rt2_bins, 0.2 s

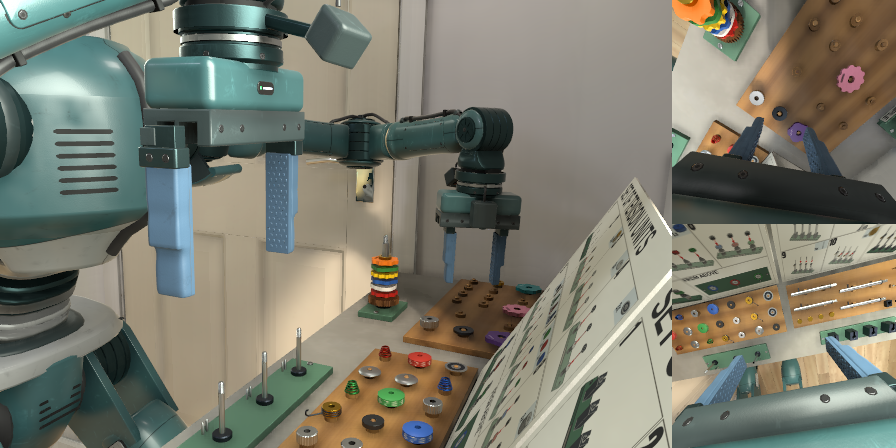R 379 -174 235, 0 0 -100, 0 -100 0, 110. L 446 333 102, -2 0 -100, 92 40 -2, 56. Base. Camera 589 -485 326, -40 90 -19, 91 41 2

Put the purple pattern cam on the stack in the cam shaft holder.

0 128 128 128 128 128 128 0 154 118 108 128 127 146 126 128 128 128
